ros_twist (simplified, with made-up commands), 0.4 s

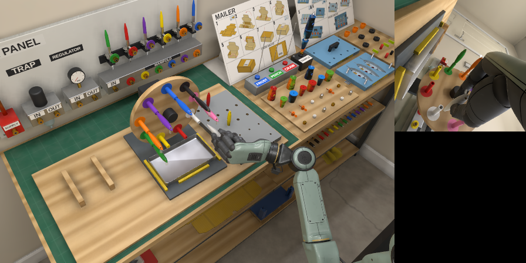R 162 -581 940, 27 -96 -3, 96 27 13, 1, tips 20 41 148, 22 69 150, 8 54 76, -14 52 67. Base. Camera 517 27 1732, -28 -61 -74, -92 39 3

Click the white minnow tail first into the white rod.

twist: {linear: {x: 0.034, y: -0.017, z: -0.013}, angular: {x: -0.17, y: 0.04, z: 0.08}}
gripper: {position: 0.000}
thumb: {thumb_x: 0.000, thumb_y: 0.000, thumb_z: 0.000}
index: {index_x: 0.000, index_y: 0.000, index_z: 0.000}
middle: {middle_x: 0.000, middle_y: 0.000, middle_z: 0.000}
ring: {ring_x: 0.000, ring_y: 0.000, ring_z: 0.000}
cmd_vel: {linear: {x: 0.000, y: 0.000}, angular: {z: 0.000}}
